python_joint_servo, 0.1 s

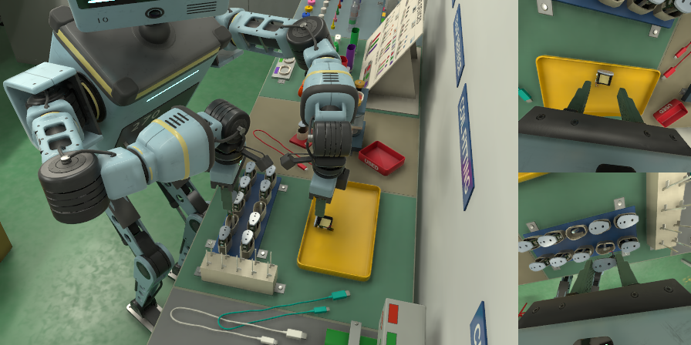R joints 136 31 -95 115 101 -87 58, 435 -97 910, 0 0 -100, 42 -91 0, 40. L joints 136 2 -110 59 -68 90 73, 593 36 891, -8 13 -99, -34 93 15, 49. Torso joints 331. Base. Camera 990 -685 1720, -46 57 -67, 78 63 0
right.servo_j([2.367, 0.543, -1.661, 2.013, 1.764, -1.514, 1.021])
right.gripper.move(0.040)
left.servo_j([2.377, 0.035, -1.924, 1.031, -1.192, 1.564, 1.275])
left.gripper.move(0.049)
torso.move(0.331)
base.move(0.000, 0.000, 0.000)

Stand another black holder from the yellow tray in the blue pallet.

right.servo_j([2.339, 0.543, -1.677, 2.019, 1.731, -1.496, 1.029])
right.gripper.move(0.034)
left.servo_j([2.355, 0.016, -1.951, 1.019, -1.214, 1.561, 1.296])
